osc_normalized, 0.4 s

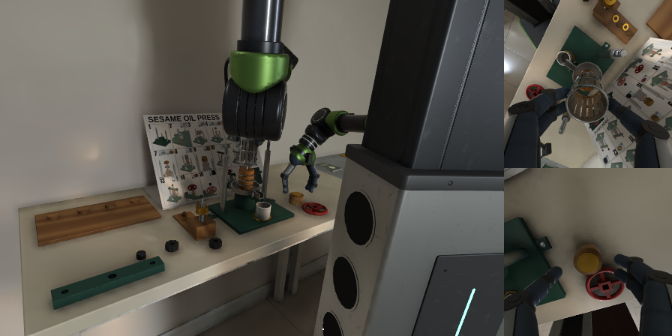R 480 -25 877, 0 0 -100, 22 -97 0, 76, tips 0 -47 146, 12 46 147, -12 46 147. L 442 164 1051, 0 0 -100, 53 85 0, 50, tips 0 34 145, 12 -34 147, -12 -33 147. Base. Camera -403 313 1242, 93 -18 -31, -17 -98 8

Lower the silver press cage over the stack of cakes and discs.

[0.000, 0.000, 0.000, 0.000, 0.000, 0.000, -0.21, 0.000, 0.000, 0.000, 0.000, 0.000, 0.000, 0.000, 0.000, 0.000, -0.001, 0.001, -0.148, -0.019, 0.007, -0.001, 0.43, 0.000, 0.000, 0.000, 0.000, 0.000, 0.000, 0.000, 0.000, 0.000, 0.000, 0.000, 0.000]
